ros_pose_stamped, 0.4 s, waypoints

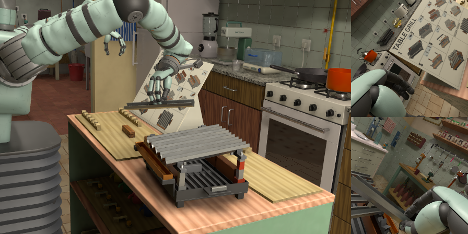R 410 -326 1066, -14 -34 -93, -88 -39 28, 0, tips 11 34 104, 16 43 104, 3 46 103. L 509 370 1117, 0 -1 -100, -90 44 0, 40, tips 13 -13 104, 18 -65 105, 3 -66 105. Base. Camera -73 -1350 1340, 44 86 -27, 89 -45 4
right_pose: {position: {x: 0.4101, y: -0.3263, z: 1.0657}, orientation: {x: 0.834, y: -0.518, z: 0.030, w: 0.185}}
right_gripper: {position: 0.0000}
right_thumb: {thumb_x: 0.0114, thumb_y: 0.0336, thumb_z: 0.1035}
right_index: {index_x: 0.0156, index_y: 0.0431, index_z: 0.1044}
right_middle: {middle_x: 0.0030, middle_y: 0.0464, middle_z: 0.1031}
left_pose: {position: {x: 0.5089, y: 0.3704, z: 1.1173}, orientation: {x: 0.531, y: -0.847, z: 0.003, w: 0.002}}
left_gripper: {position: 0.0398}
left_thumb: {thumb_x: 0.0129, thumb_y: -0.0131, thumb_z: 0.1043}
left_index: {index_x: 0.0178, index_y: -0.0654, index_z: 0.1052}
left_middle: {middle_x: 0.0032, middle_y: -0.0656, middle_z: 0.1050}
base: {forward: 0.0000, left: 0.0000, turn_left: 0.000}

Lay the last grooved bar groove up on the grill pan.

right_pose: {position: {x: 0.4264, y: -0.3402, z: 1.0614}, orientation: {x: 0.887, y: -0.390, z: 0.038, w: 0.244}}
right_thumb: {thumb_x: 0.0142, thumb_y: 0.0458, thumb_z: 0.0992}
right_index: {index_x: 0.0163, index_y: 0.0329, index_z: 0.0997}
right_middle: {middle_x: 0.0032, middle_y: 0.0440, middle_z: 0.1018}
left_pose: {position: {x: 0.5091, y: 0.3705, z: 1.1171}, orientation: {x: 0.531, y: -0.847, z: 0.003, w: 0.003}}
left_gripper: {position: 0.0399}
left_thumb: {thumb_x: 0.0130, thumb_y: -0.0129, thumb_z: 0.1042}
left_index: {index_x: 0.0177, index_y: -0.0654, index_z: 0.1051}
left_middle: {middle_x: 0.0033, middle_y: -0.0656, middle_z: 0.1050}
